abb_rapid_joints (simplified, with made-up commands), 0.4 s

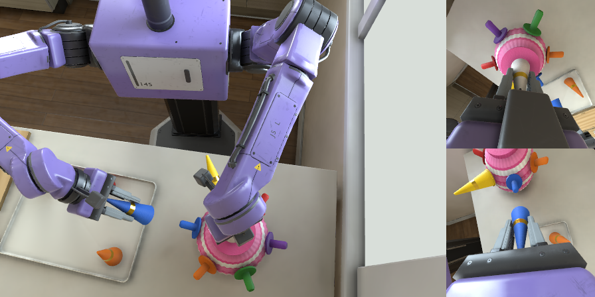R joints 130 41 66 103 119 65 -44, 492 -35 183, 11 59 -80, 97 -23 -4, 31. L joints 155 15 25 82 6 -97 82, 530 197 217, 1 1 -100, 52 -86 0, 33. Torso joints 666. Base. Camera 642 190 927, -38 -3 -93, -5 100 -1
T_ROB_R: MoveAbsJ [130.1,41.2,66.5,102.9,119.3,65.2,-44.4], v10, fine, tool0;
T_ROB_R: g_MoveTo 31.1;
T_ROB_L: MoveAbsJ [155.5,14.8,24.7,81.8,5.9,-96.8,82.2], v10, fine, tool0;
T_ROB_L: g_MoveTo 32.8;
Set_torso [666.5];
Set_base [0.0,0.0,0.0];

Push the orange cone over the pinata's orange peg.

T_ROB_R: MoveAbsJ [116.2,47.8,73.9,107.9,126.6,45.8,-51.3], v150, fine, tool0;
T_ROB_R: g_MoveTo 26.3;
T_ROB_L: MoveAbsJ [154.9,14.9,24.6,82.3,5.7,-96.2,82.0], v10, fine, tool0;
T_ROB_L: g_MoveTo 23.2;
